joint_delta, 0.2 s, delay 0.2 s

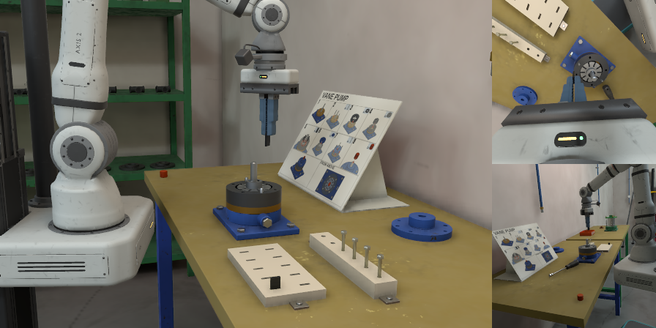R joints 0 -1 119 -1 62 -57, 436 -5 223, 0 -1 -100, -83 55 0, 3. Torso joints 435. Base. Camera 352 -1056 368, 3 98 -20, 100 -3 0

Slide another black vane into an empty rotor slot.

R377518537503445510497 B500500500
